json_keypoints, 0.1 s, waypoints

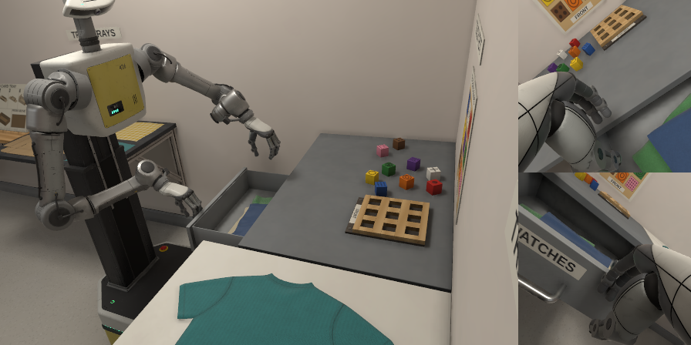R 367 -45 732, 26 0 -96, 96 0 26, 36, tips 14 23 134, 25 77 135, 6 73 134, -11 78 131. L 580 195 887, 0 0 -100, -100 1 0, 48, tips 13 -19 134, 25 -83 135, 7 -83 135, -12 -83 131. Base. Camera 1180 -1021 1528, -41 78 -47, 91 41 -11
{"right": {"points": [335.3, -45.2, 847.7, 340.3, -44.9, 724.6, 393.9, -45.0, 739.3], "thumb": [14.1, 23.5, 134.1], "index": [24.6, 77.2, 135.1], "middle": [6.3, 73.3, 134.3], "ring": [-11.3, 78.2, 131.2]}, "left": {"points": [580.2, 194.5, 1007.5, 545.8, 195.1, 887.6, 613.9, 194.5, 887.4], "thumb": [13.3, -18.6, 134.0], "index": [25.3, -83.0, 135.1], "middle": [6.8, -82.7, 135.3], "ring": [-11.5, -83.4, 131.0]}, "base": [0.0, 0.0, 0.000]}

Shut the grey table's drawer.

{"right": {"points": [372.3, -47.3, 839.5, 371.9, -46.7, 715.7, 431.3, -46.9, 730.7], "thumb": [14.2, 23.8, 134.1], "index": [24.6, 77.7, 135.5], "middle": [6.3, 85.3, 136.3], "ring": [-11.2, 79.1, 131.2]}, "left": {"points": [580.2, 194.7, 1006.6, 546.5, 194.9, 886.5, 614.5, 194.3, 886.7], "thumb": [13.3, -18.1, 133.8], "ring": [-11.5, -83.6, 131.7]}, "base": [0.2, -0.2, 0.000]}
